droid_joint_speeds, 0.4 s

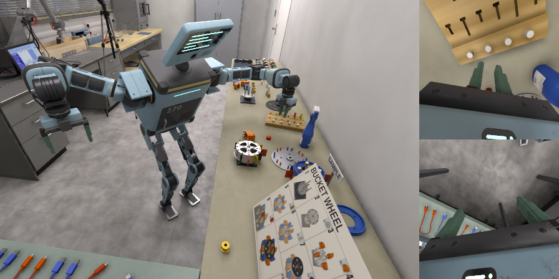R joints 75 125 -37 110 117 -93 -3, 274 -577 240, 0 0 -100, 0 100 0, 110. L joints 111 80 -73 98 89 -97 -72, 459 507 103, 0 0 -100, 100 0 0, 24. Torso joints 358. Base. Camera 1066 -606 708, -62 54 -57, 64 77 3

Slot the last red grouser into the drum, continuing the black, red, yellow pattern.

[0.00, 0.00, 0.00, 0.00, 0.00, 0.00, 0.00, 0.00, 0.01, 0.03, 0.00, -0.92, -0.10, 0.02, -0.03, 0.78, 0.000, 0.000, 0.000, 0.000]
